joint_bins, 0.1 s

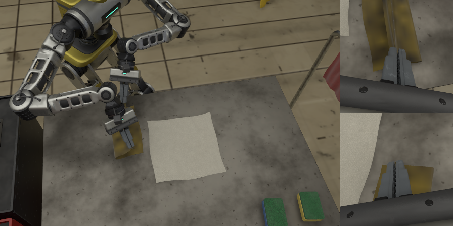R joints 59 73 -53 119 -130 84 65, 485 -377 945, 58 -26 -77, -40 -92 0, 2. L joints 73 -7 -79 102 -134 72 42, 345 -239 947, 32 -63 -71, -89 -45 0, 2. Torso joints 346. Camera 886 -750 1986, -29 46 -84, 83 56 2

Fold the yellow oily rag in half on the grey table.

124 123 126 125 122 127 130 5 125 132 126 128 126 124 126 0 128
